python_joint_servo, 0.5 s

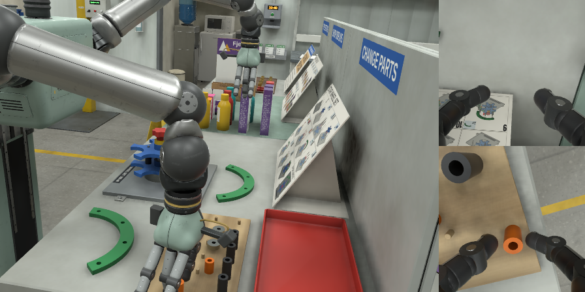R joints 117 51 -136 81 -69 21 -140, 567 -455 35, -1 0 -100, -23 -97 0, 25, tips 0 -22 145, 23 102 129, 0 21 146, -23 102 129. L joints 136 33 -139 83 -75 40 39, 589 325 215, 0 -1 -100, 0 100 -1, 41, tips 0 30 145, 23 -102 129, 0 -28 146, -23 -100 131. Torso joints 674. Base. Camera 704 -1021 495, -13 93 -34, 98 16 6
right.servo_j([2.045, 0.888, -2.366, 1.406, -1.210, 0.360, -2.443])
right.gripper.move(0.025)
right.move_thumb(0.000, -0.022, 0.145)
right.move_index(0.023, 0.102, 0.129)
right.move_middle(0.000, 0.021, 0.146)
right.move_ring(-0.023, 0.102, 0.129)
left.servo_j([2.381, 0.568, -2.426, 1.445, -1.313, 0.699, 0.680])
left.gripper.move(0.041)
left.move_thumb(0.000, 0.030, 0.145)
left.move_index(0.023, -0.102, 0.129)
left.move_middle(0.000, -0.028, 0.146)
left.move_ring(-0.023, -0.100, 0.131)
torso.move(0.674)
base.move(0.000, 0.000, 0.000)

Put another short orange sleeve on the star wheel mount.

right.servo_j([2.042, 0.890, -2.365, 1.410, -1.207, 0.355, -2.440])
right.gripper.move(0.017)
right.move_thumb(0.000, -0.019, 0.145)
right.move_index(0.023, 0.101, 0.130)
right.move_middle(0.000, 0.014, 0.145)
right.move_ring(-0.023, 0.101, 0.130)
left.move_index(0.023, -0.102, 0.130)
left.move_ring(-0.023, -0.104, 0.128)
